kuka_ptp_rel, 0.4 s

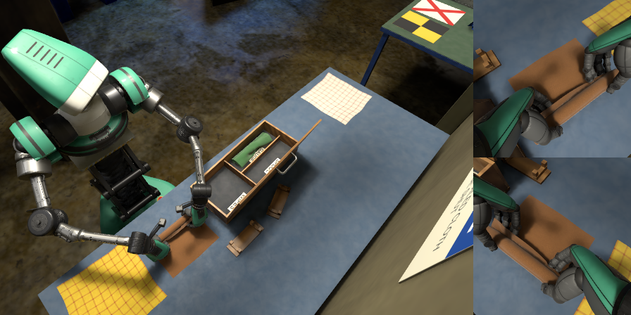R joints 74 27 -67 69 80 -83 37, 543 -78 850, -61 22 -76, 79 17 -59, 22, tips 17 24 125, 22 64 127, 4 59 126, -12 50 122, -27 52 109. L joints 68 21 -57 67 70 -89 36, 544 57 850, -62 -22 -75, -78 17 59, 24, tips 16 -23 125, 20 -64 127, 4 -60 126, -13 -54 122, -27 -54 109. Torso joints 236. Base. Camera 1047 -174 2069, -39 41 -82, 70 71 2

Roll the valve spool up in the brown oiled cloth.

R: PTP_REL {A1 2.13, A2 -5.98, A3 0.23, A4 -12.34, A5 3.26, A6 -5.63, A7 -3.82}
R: GRIP(8.0)
L: PTP_REL {A1 3.54, A2 -5.81, A3 0.06, A4 -13.19, A5 2.68, A6 -4.48, A7 -4.26}
L: GRIP(9.2)
